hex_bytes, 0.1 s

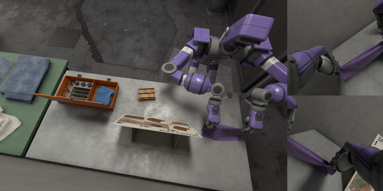R 396 865 255, -3 97 -24, -14 -24 -96, 0, tips 15 38 124, 24 47 125, 6 49 125, -10 43 56. L 592 865 225, -4 97 -24, 14 25 96, 0, tips 15 -40 125, 24 -49 125, 6 -47 125, -10 -43 56. Base. Camera 955, 1 89 46, 100 -1 0

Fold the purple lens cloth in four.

8057F47FF800800800FFF8008008008008008008008008008008008007FA8097FA800800800FFF800800800800800800800800800800800800800800800
